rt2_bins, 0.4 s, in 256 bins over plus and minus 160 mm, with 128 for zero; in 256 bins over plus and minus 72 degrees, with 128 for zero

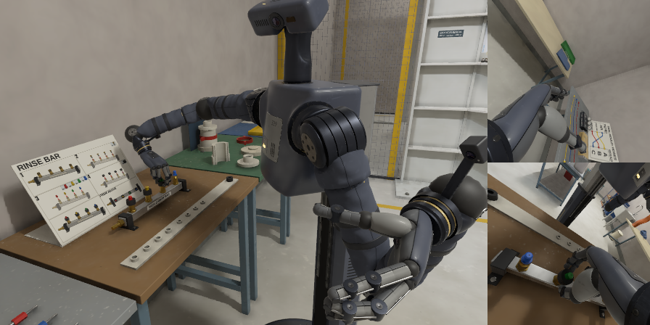R 437 -461 91, -1 0 -100, -70 72 0, 35, tips 15 22 125, 23 72 126, 6 71 125, -10 41 63, -22 40 57. L 221 495 362, 95 -30 5, -29 -90 33, 96, tips 15 12 123, 21 -106 124, 4 -106 125, -13 -107 122, -28 -104 102. Base. Camera 385 766 575, -22 -92 -33, -97 25 -3

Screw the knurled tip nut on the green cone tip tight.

0 128 127 128 128 129 207 163 128 128 128 128 128 128 128 128 128 128 128 130 129 128 129 128 128 128 128 128 128 0 128 128 128 128 128 128 128 128 128 128 128 128 128 128 128 128 128 128
